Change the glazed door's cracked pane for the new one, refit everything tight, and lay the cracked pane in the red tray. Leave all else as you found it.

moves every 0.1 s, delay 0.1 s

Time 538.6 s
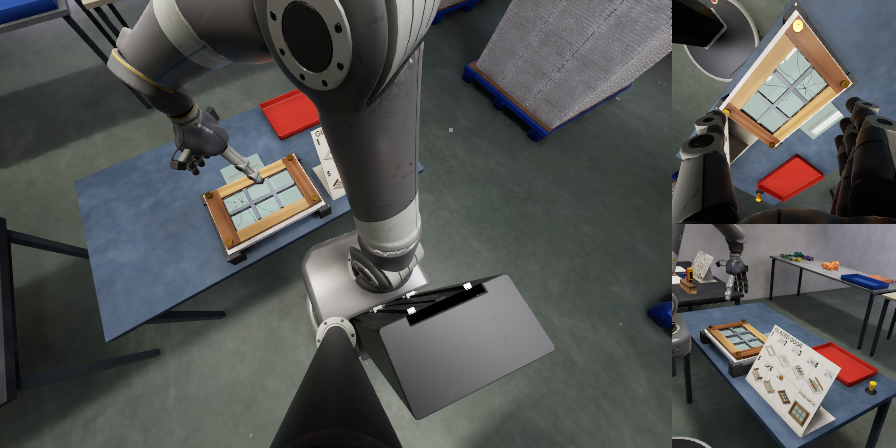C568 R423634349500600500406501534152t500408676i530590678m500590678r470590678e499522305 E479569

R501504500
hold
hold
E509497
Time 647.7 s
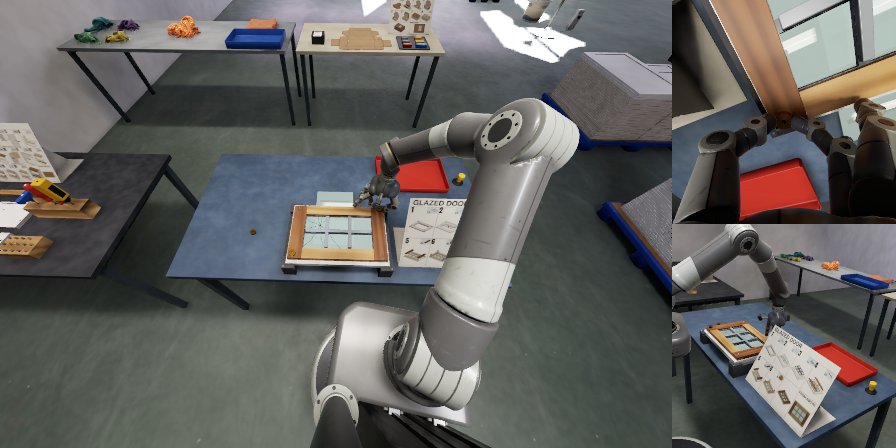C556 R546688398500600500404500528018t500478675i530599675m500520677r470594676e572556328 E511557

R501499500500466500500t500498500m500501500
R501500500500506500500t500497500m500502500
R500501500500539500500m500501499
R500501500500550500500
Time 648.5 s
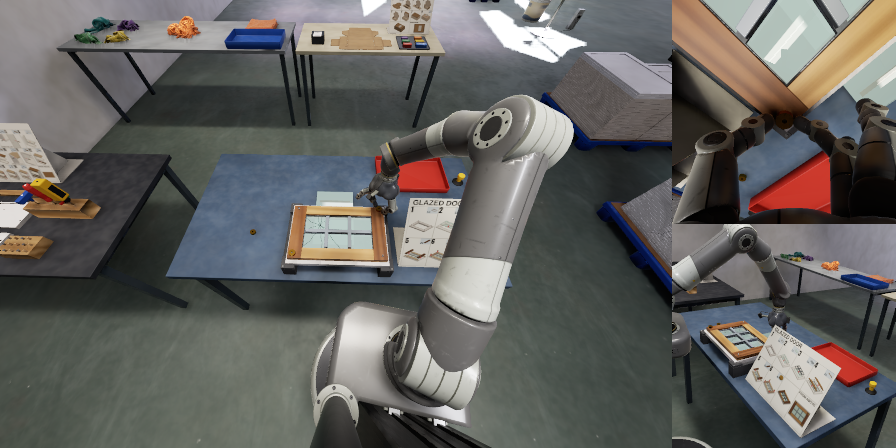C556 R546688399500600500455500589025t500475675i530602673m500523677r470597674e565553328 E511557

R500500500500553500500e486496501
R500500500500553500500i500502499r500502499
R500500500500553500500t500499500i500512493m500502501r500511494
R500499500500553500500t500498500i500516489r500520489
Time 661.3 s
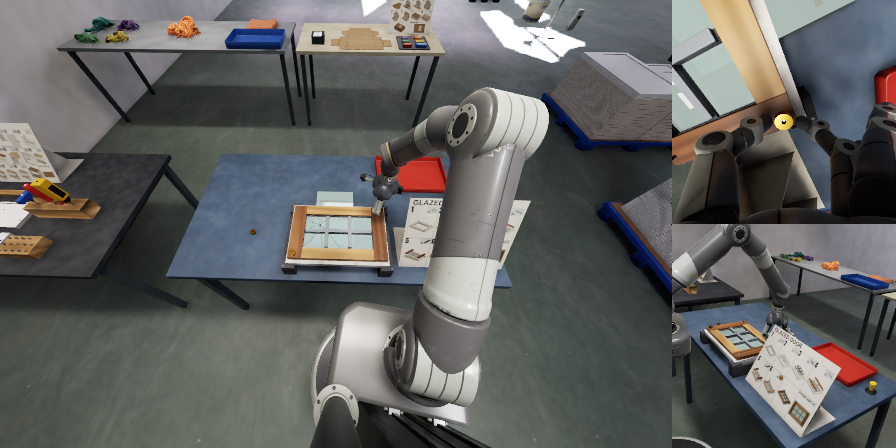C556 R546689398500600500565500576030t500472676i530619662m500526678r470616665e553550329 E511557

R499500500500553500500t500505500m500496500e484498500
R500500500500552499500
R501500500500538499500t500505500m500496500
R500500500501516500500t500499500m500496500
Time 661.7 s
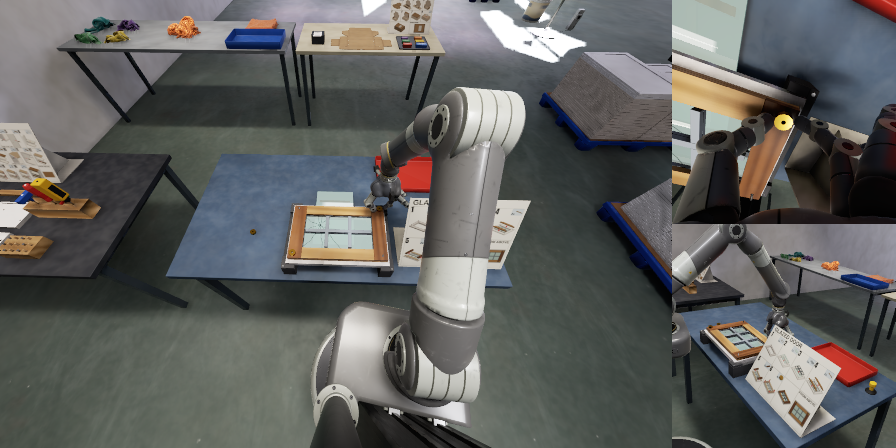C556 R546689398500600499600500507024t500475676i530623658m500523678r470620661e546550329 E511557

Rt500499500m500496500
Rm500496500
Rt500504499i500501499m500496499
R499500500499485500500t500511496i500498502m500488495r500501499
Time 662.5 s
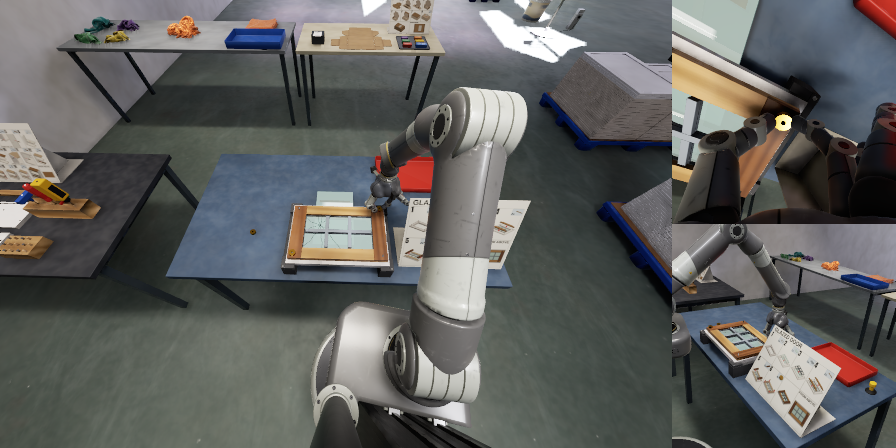C556 R546689398501600500583500555018t500477675i530616664m500519677r470616665e552550329 E511557

R500499500500447501500i500492505r500495504e523503499
R500499499500447501500i500492505r500494504
R501499499500447500500i500493504r500496502
R500499499499447500500i500493504r500499501
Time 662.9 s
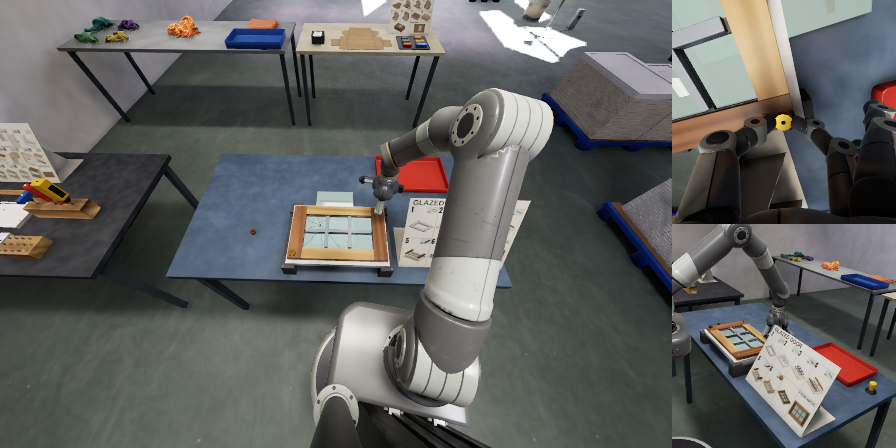C556 R546689398500600500515500599018t500478675i530607671m500519677r470607671e561551328 E511557

R500499499499447500500
R501499499500447500500i500495503m500476490
R501499499500447500500
R500499499499448500500e519508500
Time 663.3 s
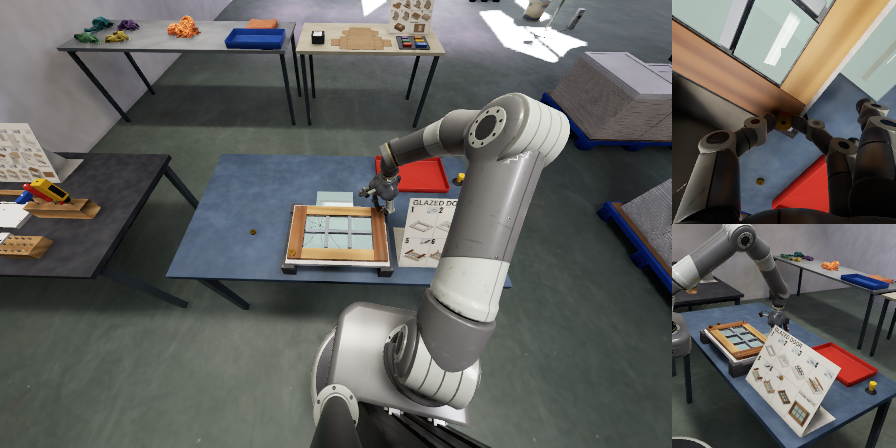C556 R546688398500600500437500577018t500478675i530600674m500519677r470606672e568554328 E511557

R501499500499449500500
R501499500500449500500t500507498m500488496r500501499
R501500499500450500500t500499500i500501500m500499500r500499500
R501500499500470500500t500498500m500501500r500501500
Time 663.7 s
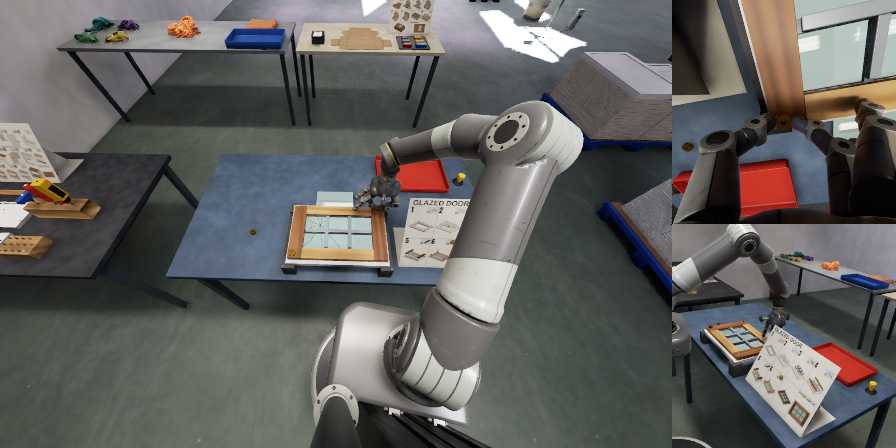C556 R546688398500600500400500508019t500477675i530599675m500520678r470605672e575557327 E511557

R501501500500511500500t500497500m500502500
R500501500500541500500t500496500m500503499
R499500500500551500500t500498500r500502499
R500500500500552500500r500499501e487495501
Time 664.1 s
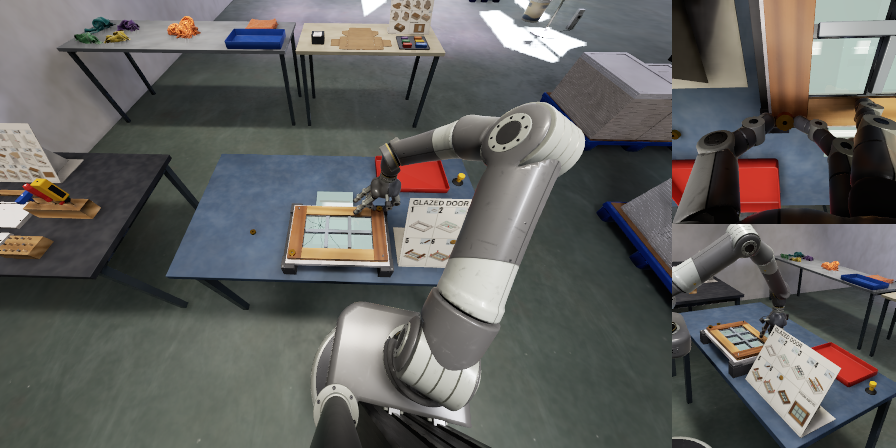C556 R546689398500600500405500531026t500474675i530600675m500523678r470606672e572555328 E511557

R500500500500552500500t500499500i500507496m500502500r500505497
R500500500500553500500i500513491r500510493
R500500500500553500500i500512492r500508494
R500499500500553500500t500499500i500508494r500506495
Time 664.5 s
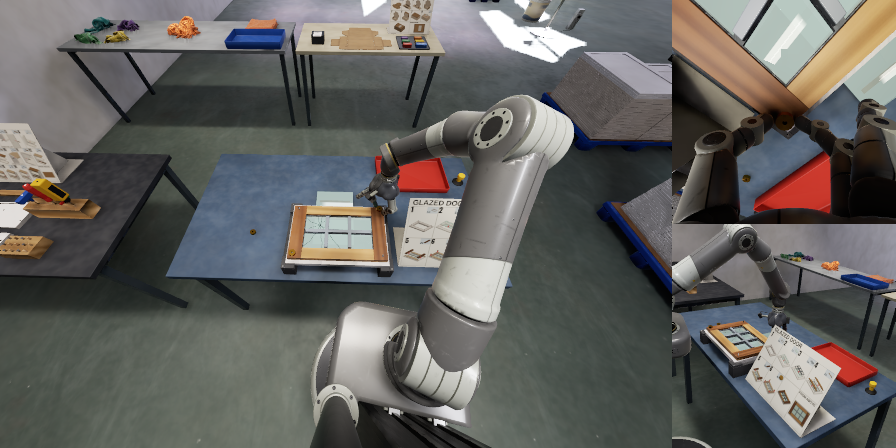C556 R546689398500600500459500591029t500473675i530608670m500525677r470612667e565553328 E511557

R500500500500553500500i500516488r500507494
R500500500500553500500t500504500i500515488m500496500r500511491
R500500500500553499500e484496500
R500499500500553499500
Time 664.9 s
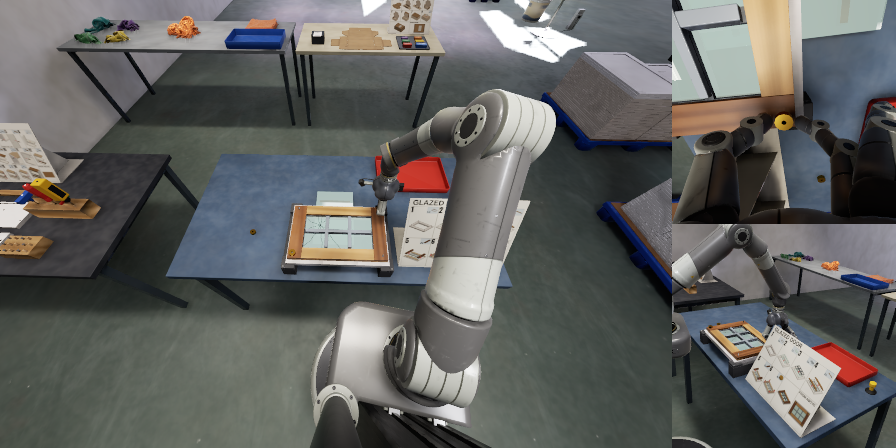C556 R546689398500600500540500592026t500474675i530620661m500524678r470622660e557551329 E511557

R500500500501553500500t500504500i500503497m500496500
R500500500501539500500t500499500
R500499500500497500500m500500501
R501499500500461500500t500505499i500501499m500494498r500499501
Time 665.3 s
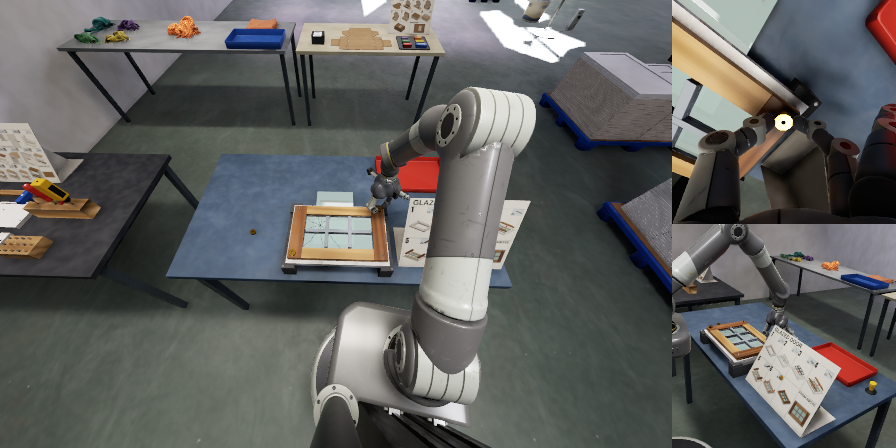C556 R546689398500600500586500551023t500475676i530622660m500521678r470625657e552550329 E511557

R501499500500448500500t500511496i500499501m500484494r500495504
R500499499500446500500t500518494i500495504m500476490r500492507
R500499500500446500500i500492506m500477490r500492506
R498499500499446500500i500491506m500476490r500492506e521506500
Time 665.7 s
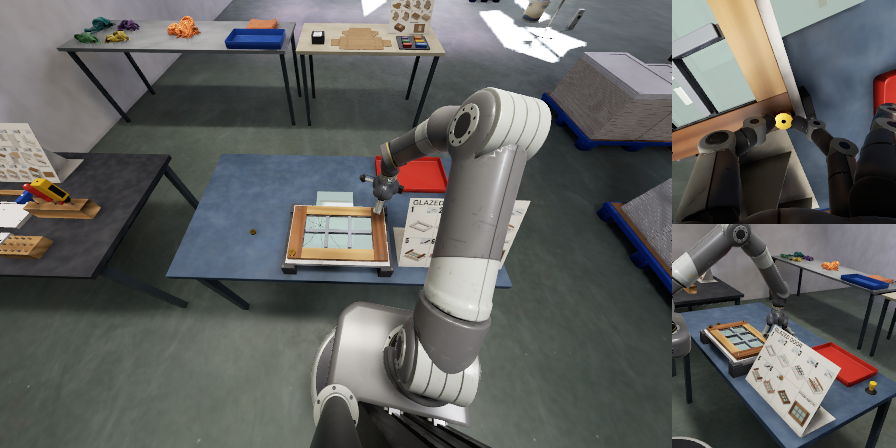C556 R547688398501600500524500597018t500478675i530618663m500520678r470619662e560551328 E511557

R497500500499446500500i500492506r500492506
R498500500500447500500i500492505r500492505
R498500500500447501500i500492505r500492505
R496500498499447501500t500513495i500496503m500477490r500492505
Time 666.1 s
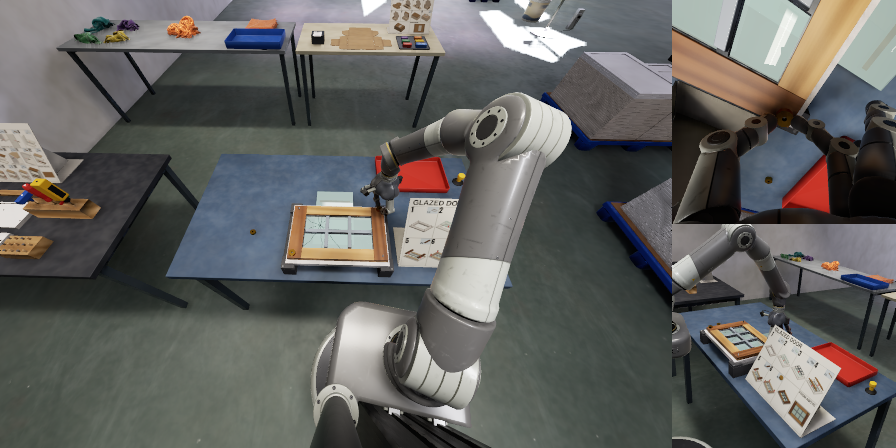C556 R547688399501600501444500583016t500480675i530607670m500519678r470609669e568554327 E511557

R496499496499447500500i500495503r500492505
R496499493499448500500t500510496i500497502r500493504
R497499492499449500500i500501499m500477490r500496502
R499501493498453500500t500508497i500501499m500480491
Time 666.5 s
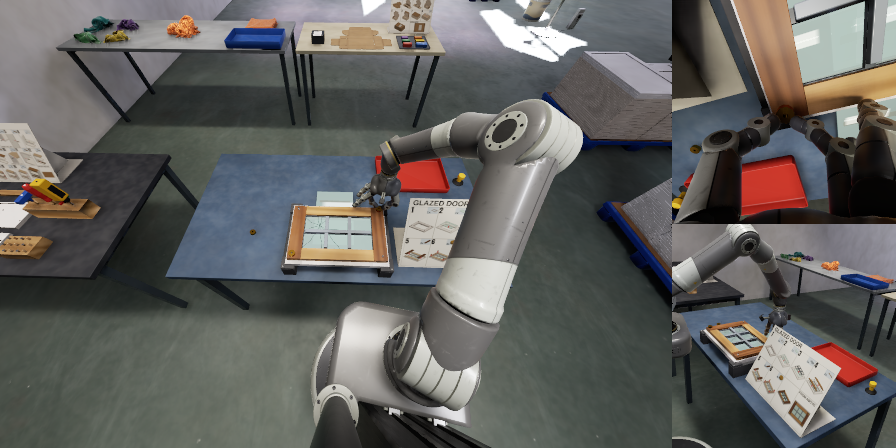C556 R546687400500600501401500516008t500484673i530602674m500516676r470600674e574556327 E511557

R503505495498471500500m500486494r500499500
R505505498499491500500i500499501m500486494
R505505498t500506498i500498501m500484493r500498500
Rm500483493r500497501
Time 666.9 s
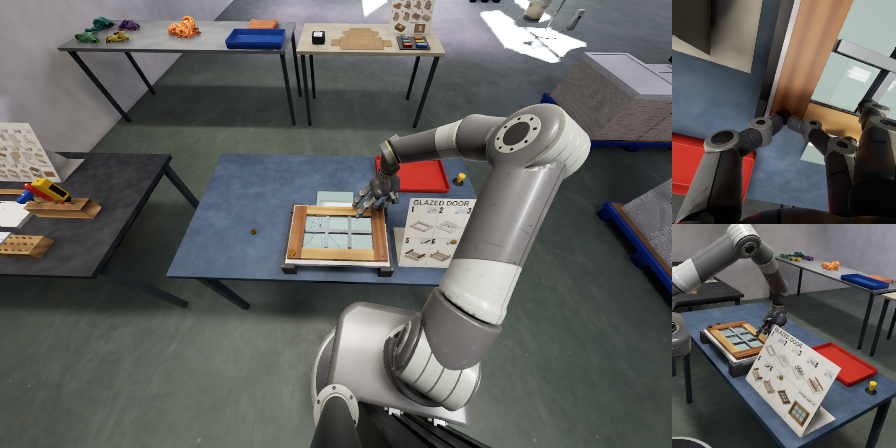C556 R545686399500600501402500480005t500487672i530604673m500514675r470598675e577557327 E511557

R501500500500500500500i500500499
Rt500506497i500499500r500498501
Ri500497501m500483492
Ri500495503
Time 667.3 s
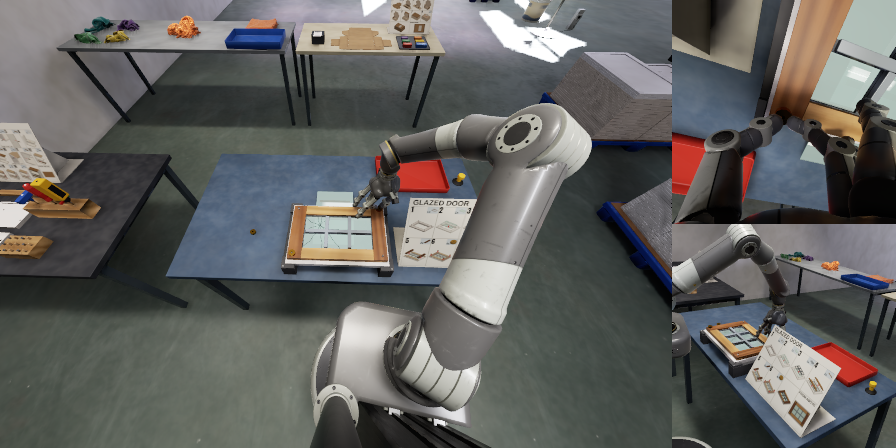C556 R545686399500600501402500480004t500486673i530601673m500514676r470596676e576557327 E511557

R500500500500500500500i500495502
Ri500496502
hold
hold
Ri500499500
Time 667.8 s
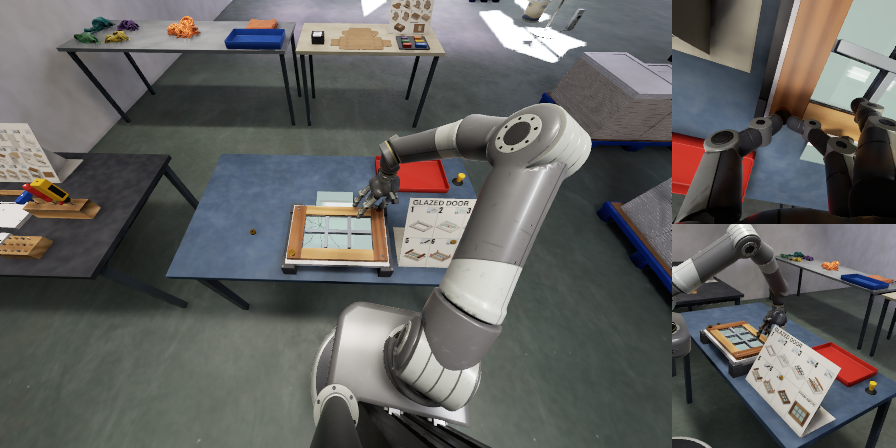C556 R545686399500600501402500480004t500486673i530595676m500513676r470595676e576556327 E511557

Rt500504498i500503498m500487494r500503499
Rt500494501i500515491m500500499r500514492
Rt500484503i500524486m500513502r500523486
Rt500482503i500520487m500517502r500521486
Rt500482503i500515489m500516503r500514490
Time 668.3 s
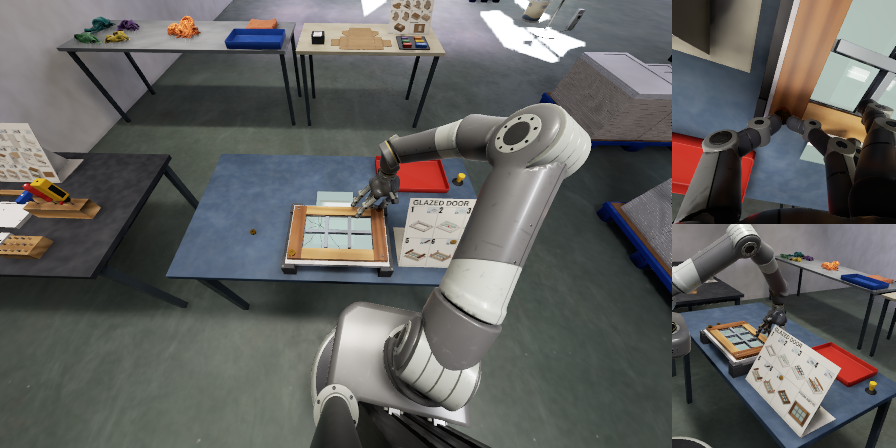C556 R545686399500600501402500480017t500478674i530614666m500519676r470612667e576556327 E511557

Rt500491501m500508501r500509493
Rt500497500i500507494
Ri500505496
Ri500505496r500501499
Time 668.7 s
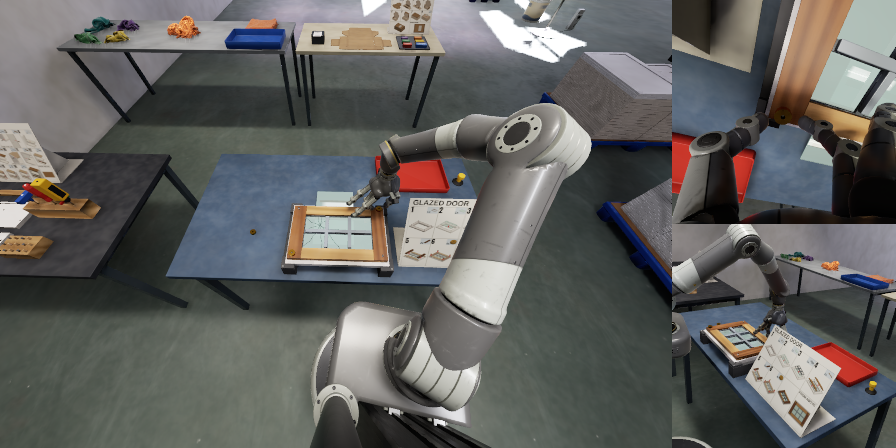C556 R545686399500600501402500480040t500467676i530622660m500530678r470624657e576557327 E511557

Ri500502498
hold
Ri500501499
Ri500503497
R502503499i500503497
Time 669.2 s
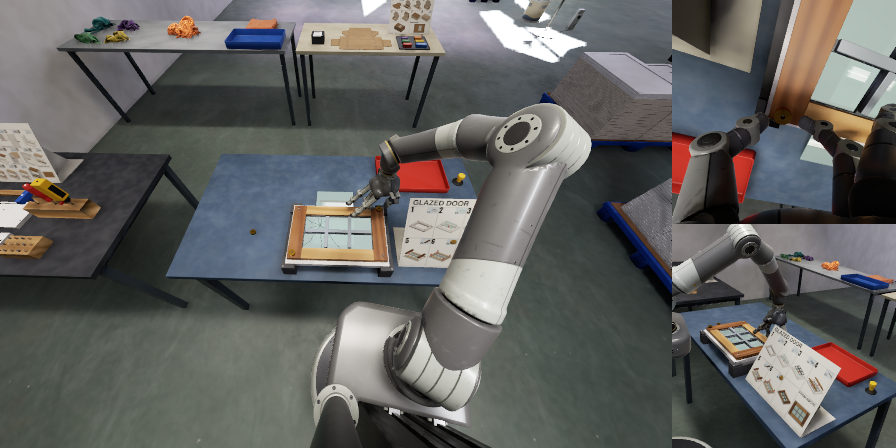C556 R545686399500600501402500480040t500467676i530622659m500530678r470625657e576557327 E511557

R504507499499501499500
R504507499i500503497
hold
hold
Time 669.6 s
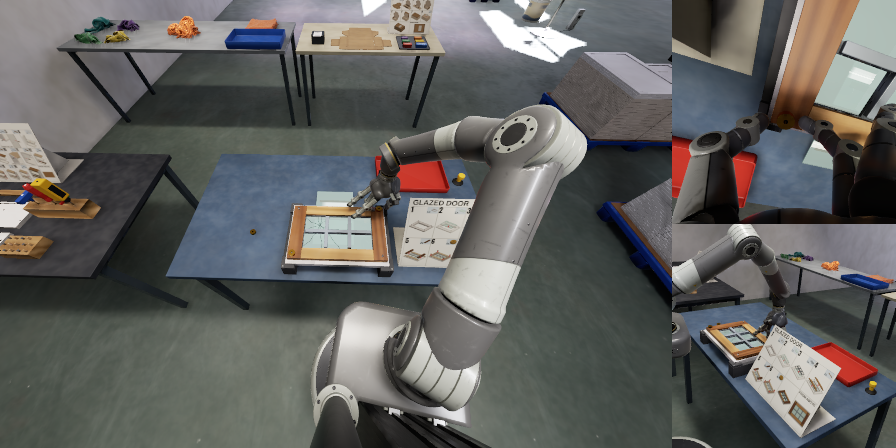C556 R546689398500600500402500481040t500467676i530622659m500530678r470625657e576558327 E511557

hold
hold
R499500500
R498501499t500504500i500502498m500496500
Rt500511500m500488500
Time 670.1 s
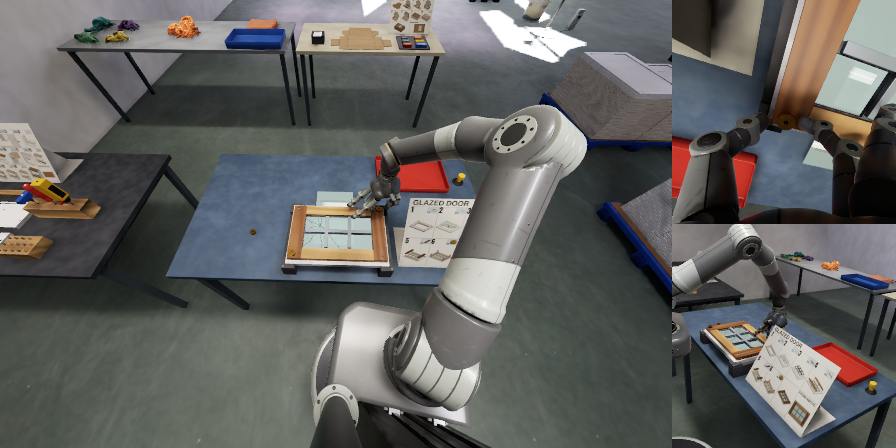C556 R546688398500600500402500481040t500467676i530622659m500530678r470625657e576558328 E511557

R500500500t500511500m500488500
Ri500503497m500494500
Rt500504499i500502498m500493497r500498502
Rt500509496i500499501m500483492r500493506
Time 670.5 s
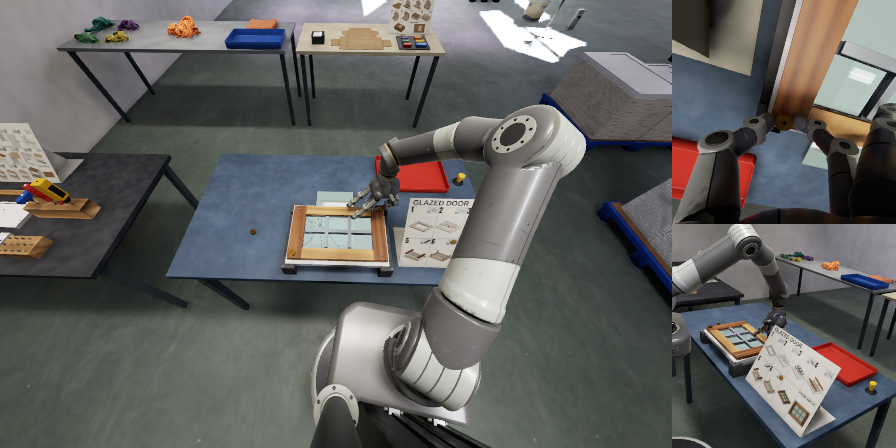C556 R546689398500600500402500481022t500477676i530621660m500522679r470625657e576558328 E511557

Rt500515494i500496504m500473488r500493506
Rt500515493i500493505m500473488r500492506
Rt500516493i500492506m500471487r500492506
R501498500i500492506r500492506
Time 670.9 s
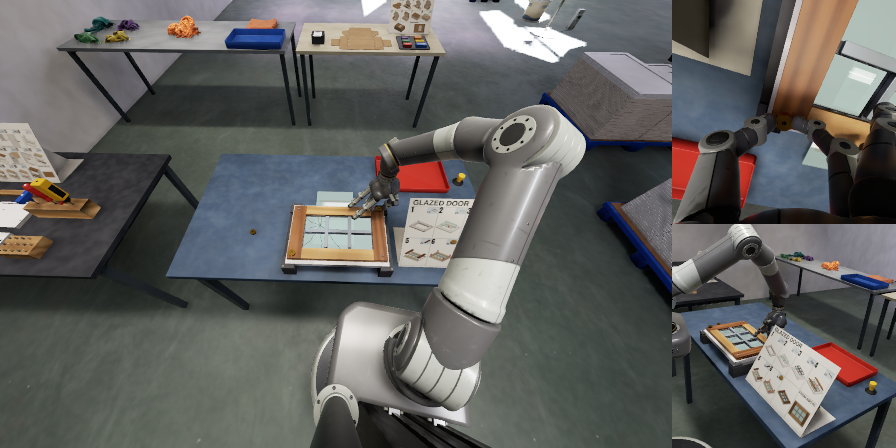C556 R546689398500600500402500481019t500478675i530615665m500520677r470616664e576558328 E511557

Rt500516493i500492505r500492505
R501497500i500494504r500492505
Rr500492505
R500496500i500496502r500492505
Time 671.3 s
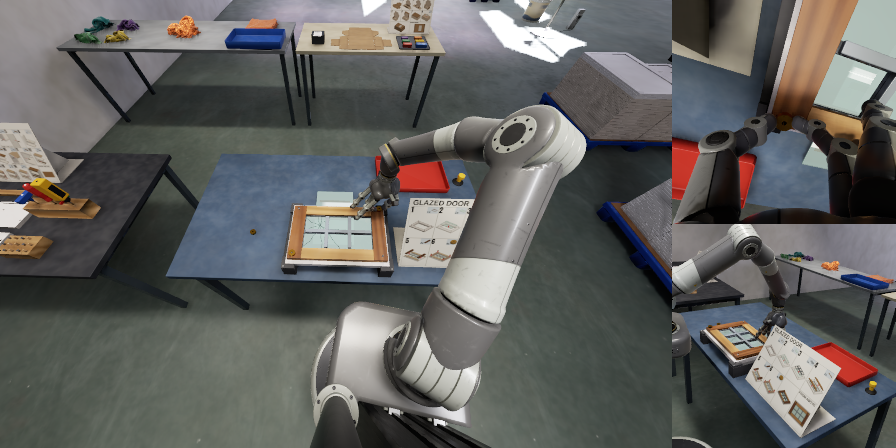C556 R546688398500600500402500481018t500479674i530606671m500520677r470607670e576557327 E511557

R500498500i500497501r500492504
R500499500
R500499500i500496502
Ri500494503r500496501
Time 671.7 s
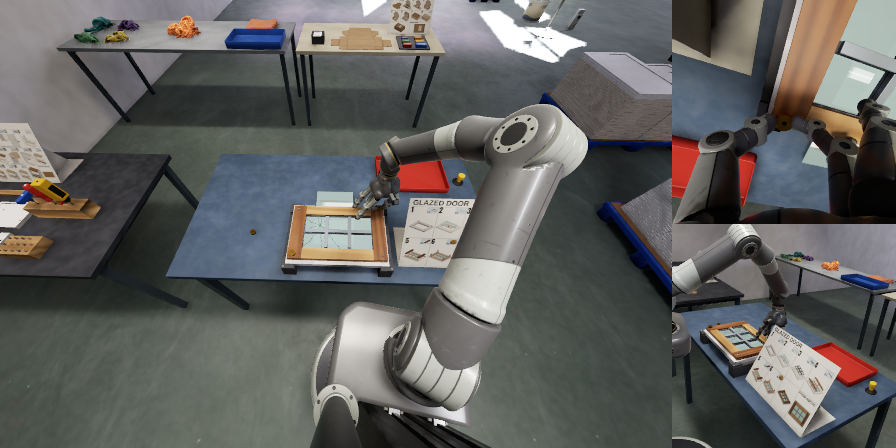C556 R546688398500600500402500481018t500479674i530603673m500520677r470598675e576557327 E511557

R500499500
hold
Ri500497501
R500498500t500515494i500497501m500473488
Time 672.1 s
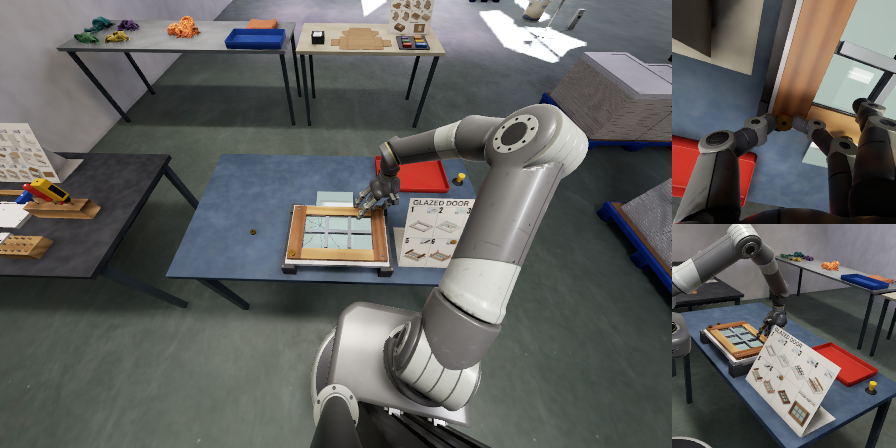C556 R546687398500600500402500481018t500479674i530597675m500520677r470594676e576557327 E511557

R500493500t500513495m500475490
R500485499t500512495m500477490
R501474500t500511496m500478491
R504468501500503501500m500479491
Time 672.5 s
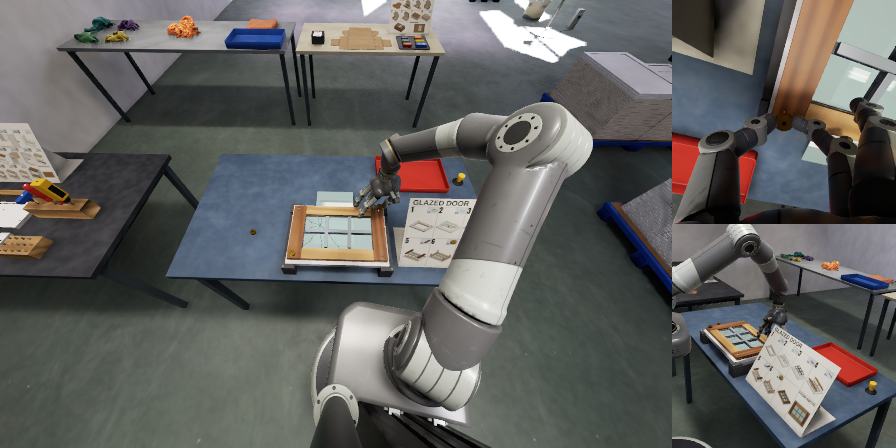C556 R546683398500600500402500481019t500478674i530594676m500520677r470594676e576553324 E511557

R509479502500515501500t500511496
R514494504500527500500m500480492
R516505505500533500500
R518510505499536500500t500510496
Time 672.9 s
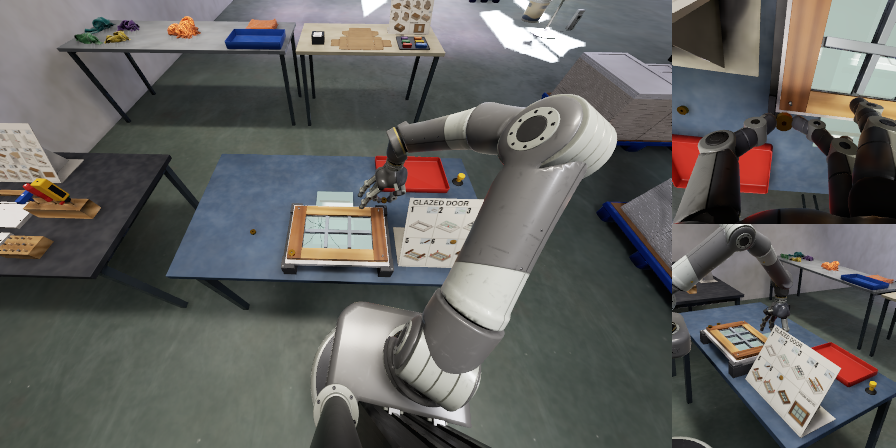C556 R550675400500600501400500510019t500478675i530594676m500520677r470594676e575551322 E511557

R520512505499536500500m500481492
R520512505500536500500e502506505
R520512505500536500500e502506504
R521512505500536500500e500505505
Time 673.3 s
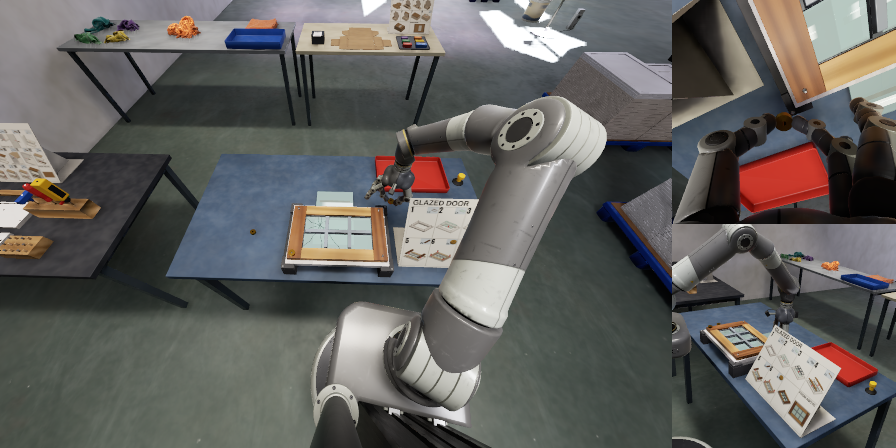C556 R559681402499600500422500562019t500478675i530594676m500520677r470594676e575553324 E511557

R520512505501537500500e499505505
R520512505501537499500e499506506
R519511505500536499500
R519511505500536500500
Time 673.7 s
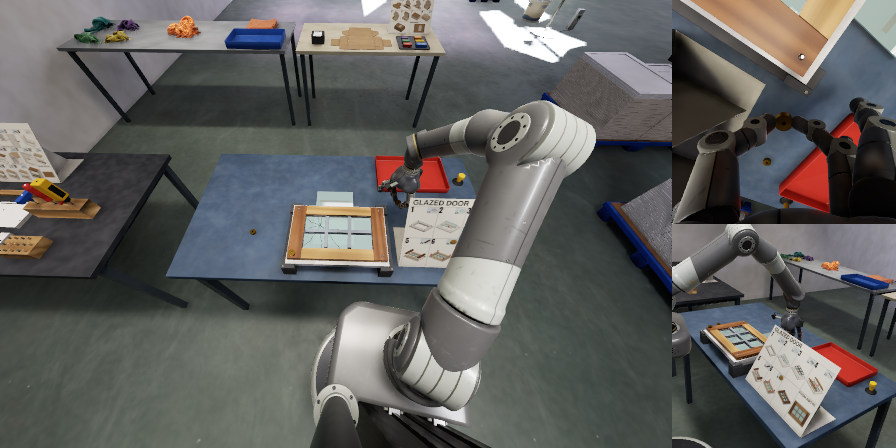C556 R568686404500600500468500595019t500478675i530594676m500520677r470594676e574556327 E511557

R520512505500536500500
R520512505500536500500
R518511505501536500500
R516512505501535500500
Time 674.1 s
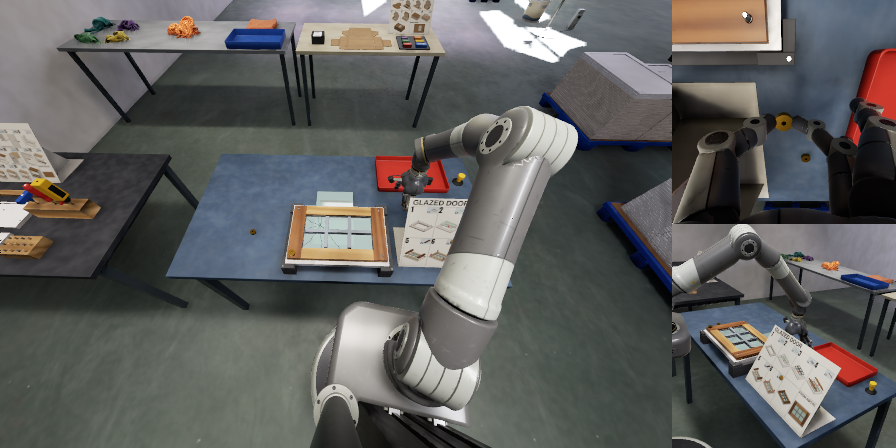C556 R577692406500600499525501597019t500478675i530594676m500520677r470594676e574560331 E511557

R515520504500528500500
R513530503500520500500
R508536502501510500500
R502535500
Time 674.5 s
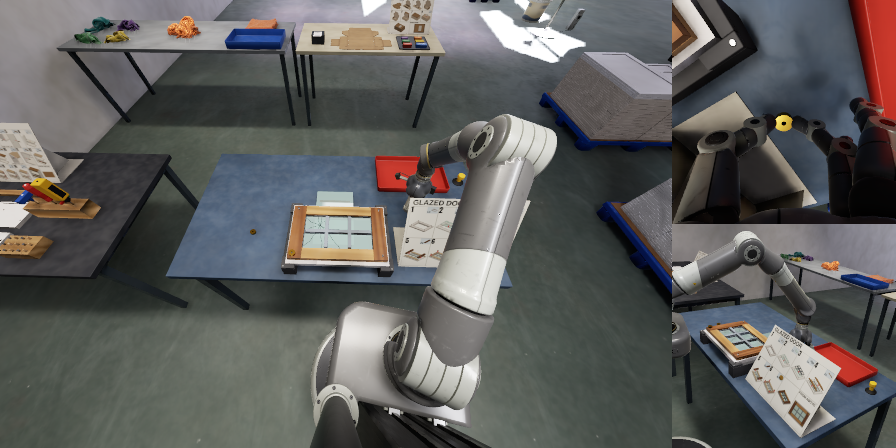C556 R583703408499600500560501580019t500478675i530594676m500520677r470594676e574568336 E511557

R500526500
R500516500
R500507499500500499500
hold
